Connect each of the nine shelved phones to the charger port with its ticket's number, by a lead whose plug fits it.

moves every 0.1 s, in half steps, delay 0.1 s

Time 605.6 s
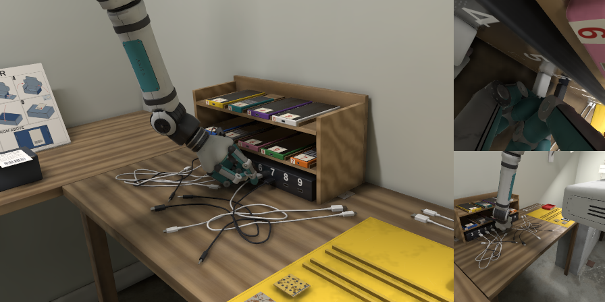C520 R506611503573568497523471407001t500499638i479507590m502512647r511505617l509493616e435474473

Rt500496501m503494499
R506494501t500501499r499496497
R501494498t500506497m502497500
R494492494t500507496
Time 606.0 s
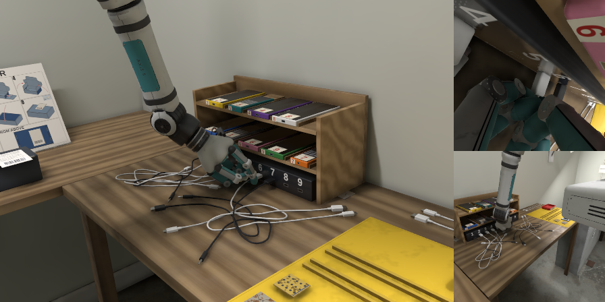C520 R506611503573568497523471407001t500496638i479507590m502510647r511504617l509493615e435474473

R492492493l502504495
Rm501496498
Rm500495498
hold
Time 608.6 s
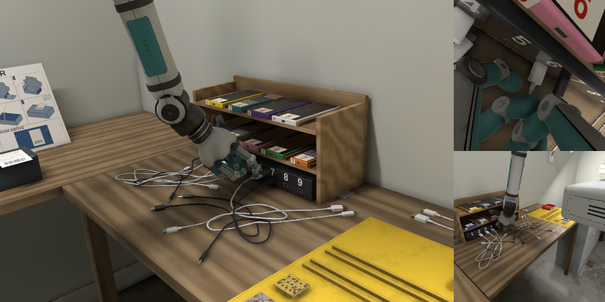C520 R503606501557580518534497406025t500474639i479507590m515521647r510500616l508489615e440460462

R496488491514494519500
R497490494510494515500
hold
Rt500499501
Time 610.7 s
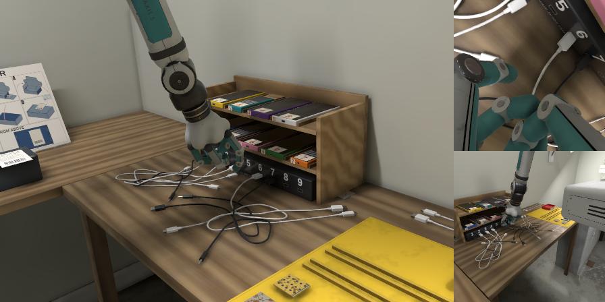C520 R491597492530593521556500417030t500467645i479507590m516521647r510500616l508489615e438446452

R486498492492470502500
R486498492492468502500
R486496492492468502500
R486496492495470502500
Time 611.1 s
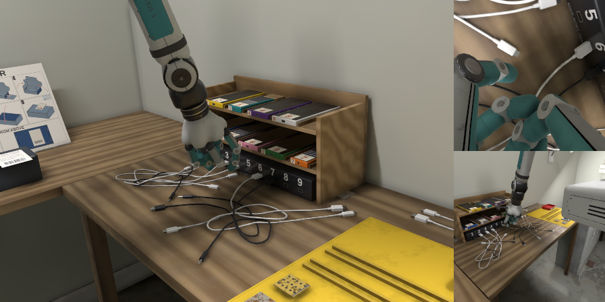C520 R487597491523595520576496435030t500467646i479507590m516521647r510500616l508489615e438445451

R484498491495470502500
R484498491495470502500
R486498492495468502500
R486498492494468503500
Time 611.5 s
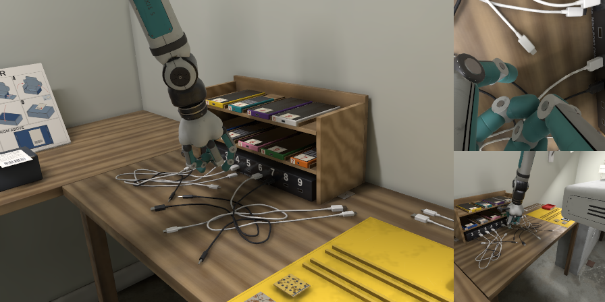C520 R484597490518596520587494452030t500467646i479507590m516521647r510500616l508489615e438444450

R486498492495468504500
R486498492496470503500
R485498494496470503500
R483496493496468503500
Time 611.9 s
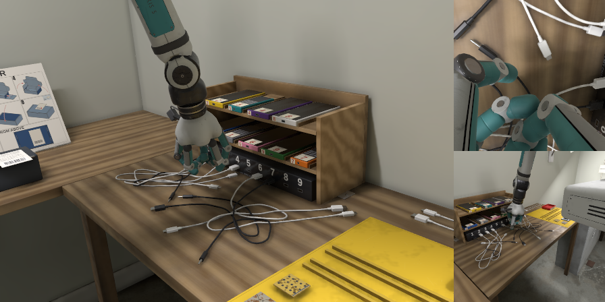C520 R481597489511597520597494475030t500467646i479507590m516521647r510500616l508489615e438444450

R486496492496468503500
R486498492496468503500
R486498492496468503500
R483498493496468503500
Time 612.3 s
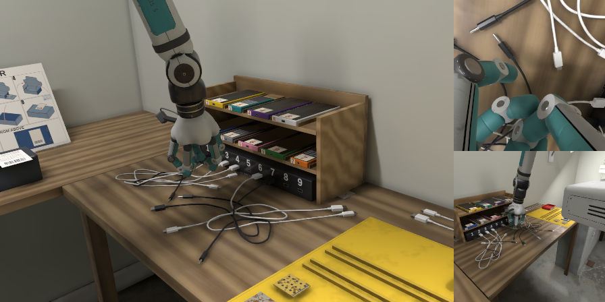C520 R477596488503598518600496503030t500467646i479507590m516521647r510500616l508489615e438444449

R485498494497468501500
R485498494496468503500
R486496492496466503500
R486498492498466503500
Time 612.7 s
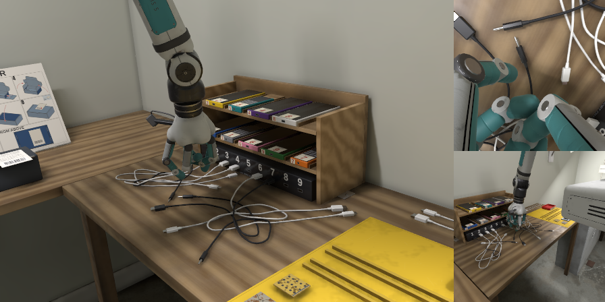C520 R475596487498599516597498524030t500467646i479507590m516521647r510500616l508489615e438444449

R485498494498468503500
R485498494498468503500
R485496494498466503500
R486498492498466503500
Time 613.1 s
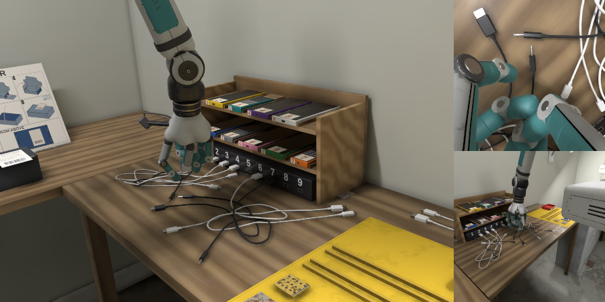C520 R471596486492599513588500548030t500467646i479507590m516521647r510500616l508489615e438444449

R486498492498468503500
R485498494498468503500
R485496494498466503500
R485496494500466504500
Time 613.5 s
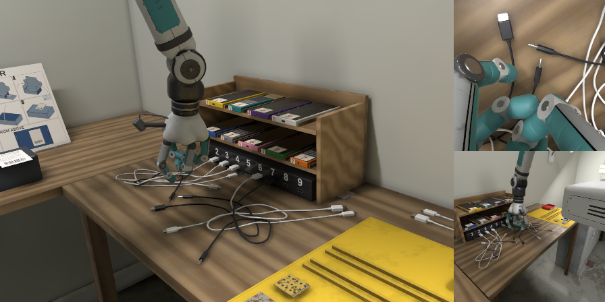C520 R468596485486599508570504571030t500467646i479507590m516521647r510500616l508489615e438444450

R485498494500466504500
R485498494500466504500
R485498494500466504500
R486498492499466506500
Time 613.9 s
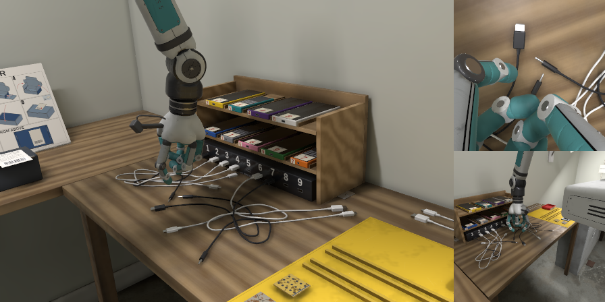C520 R464596483481598504549506587030t500467646i479507590m516521647r510500616l508489615e438445451

R486498492499466506500
R485496494500466504500
R485496494500466504500
R485498494499466506500
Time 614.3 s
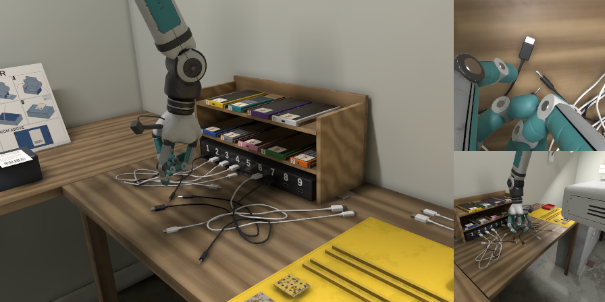C520 R461595482477597497524508597030t500467646i479507590m516521647r510500616l508489615e437445453

R487498495499468506500
R491498495500474504500
R493498496500484504500
hold
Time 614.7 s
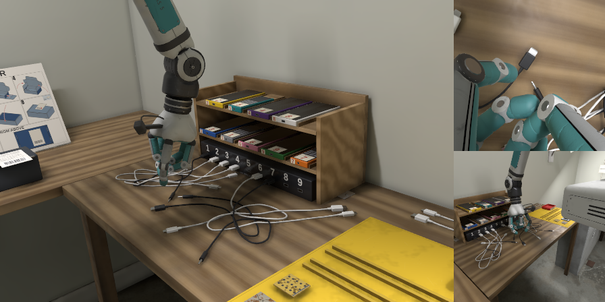C520 R459595481475596491502509600030t500467646i479507590m516521647r510500616l508489615e437446454

R497498496500498500500
hold
hold
Rt500500494i524492542m509512497r488503504l467496531
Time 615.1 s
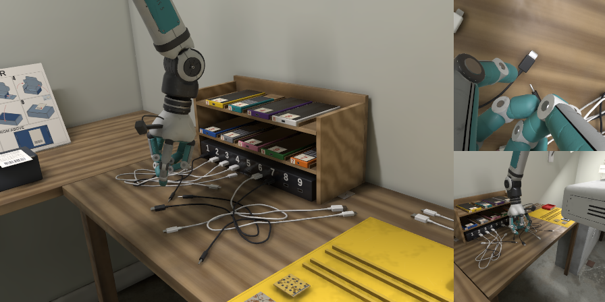C520 R458595481474596491500510600030t500467646i479507590m516521647r510500616l508489615e436446454

Rt500502487i582474562m507509492r473524516l397479527
Ri633457532m503505489l380474510
Rt500502493m498497489
Rm497496493l459490478
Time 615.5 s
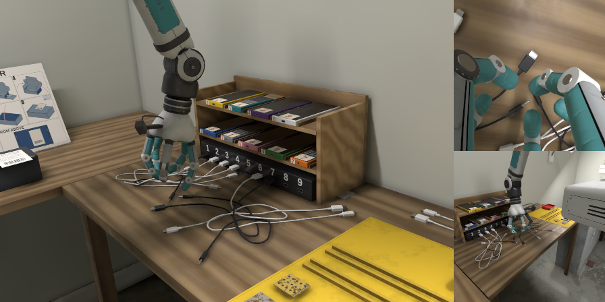C520 R458595481474596491500510600041t500469635i542485653m521528639r490517630l428474651e436446454

Rt500500499
Rr498501500
hold
Rl498499498
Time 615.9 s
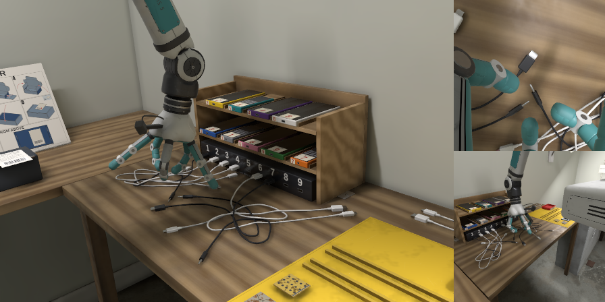C520 R458595481474596491500510600044t500470633i612463630m518525633r483524632l390465632e436446454

hold
hold
Rl496499496
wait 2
Ri498501501r505494503l501500500
Ri486505511l512504509
Ri483506513r503496503l510503508
Ri479507513r500500505l521507513
